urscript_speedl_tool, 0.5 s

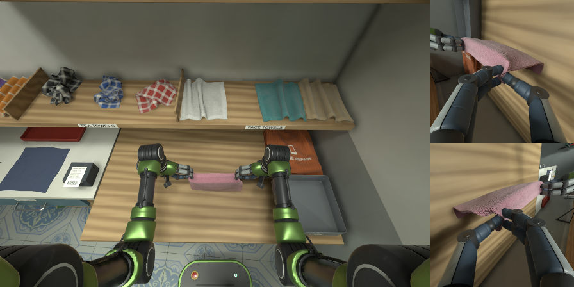R 108 819 399, -75 66 7, -66 -75 6, 0, tips 0 -7 145, 12 6 147, -12 6 148. L -117 819 402, 75 66 6, -66 75 -5, 0, tips 0 7 143, 12 -6 146, -12 -7 146. Base. Head 0 54. Camera 1002, 0 82 58, 100 0 0

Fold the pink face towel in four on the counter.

speedl(in_tool([0.090, -0.062, 0.050, 0.27, 0.04, -0.05]), a=5) # right
rq_move(254) # right
set_thumb([0.000, 0.000, 0.000]) # right
set_index([0.000, 0.000, 0.000]) # right
set_middle([0.000, 0.000, 0.000]) # right
speedl(in_tool([0.092, 0.065, 0.048, -0.29, 0.05, 0.06]), a=5) # left
rq_move(255) # left
set_thumb([0.000, 0.000, 0.000]) # left
set_index([0.000, 0.000, 0.000]) # left
set_middle([0.000, 0.000, 0.000]) # left
set_base([0.000, 0.000, 0.000])
set_head([0.00, 0.00])
